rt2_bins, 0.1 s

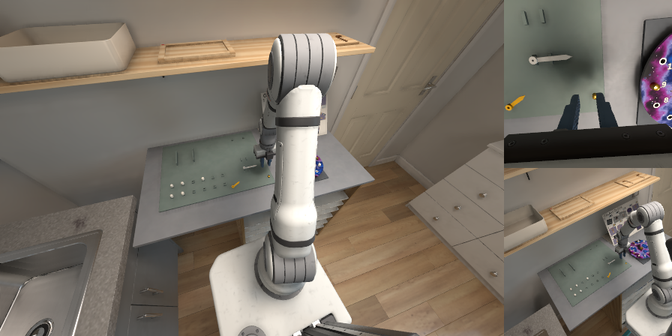R 483 -140 86, 1 -1 -100, -8 -100 1, 24. Base. Head -21 50. Camera -5 122 705, 60 -23 -76, -36 -93 0

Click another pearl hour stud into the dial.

0 133 146 127 128 128 128 198 128 128 128 128 128
